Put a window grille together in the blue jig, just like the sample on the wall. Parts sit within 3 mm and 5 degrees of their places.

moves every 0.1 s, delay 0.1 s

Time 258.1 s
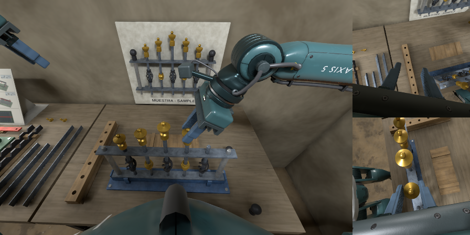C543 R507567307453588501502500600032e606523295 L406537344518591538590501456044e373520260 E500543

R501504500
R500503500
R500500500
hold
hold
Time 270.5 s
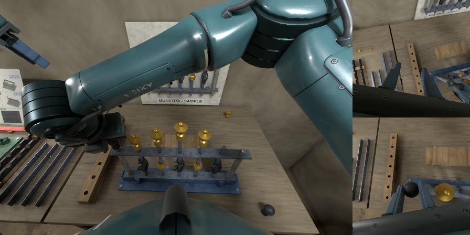C543 R457576310489588546597500524030e532506301 L406537344518591538590501456044e373520260 E500543

R500503500
R500503500
R500504499
R500505499
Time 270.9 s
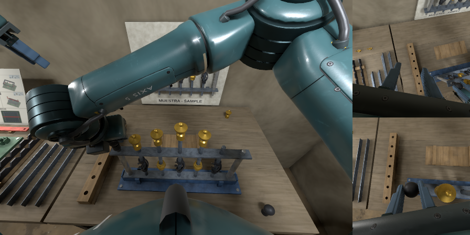C543 R457577310489588546597500524030e532506301 L406537344518591538590501456044e373520260 E500543

R500505500
R500504500
R500504500
R500504500
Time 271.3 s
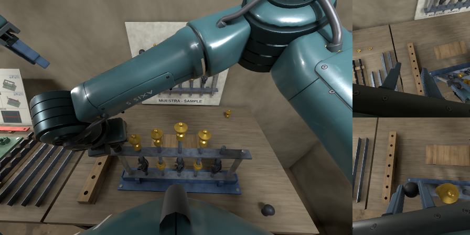C543 R457579310489588546597499524030e531507301 L406537344518591538590501456044e373520260 E500543

R500503500
R500503499
R500504500
R500500500
